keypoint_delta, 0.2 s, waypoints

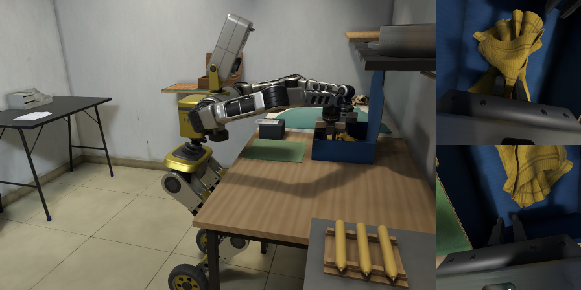R 439 495 1300, 5 99 15, 95 0 -33, 18. L 532 506 1413, -9 96 -27, -95 0 31, 15. Base. Camera 1307, -1 34 94, 100 4 0

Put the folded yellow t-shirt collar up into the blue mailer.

R511486484487496526528496513 L502489509501495480489495485 B500500500
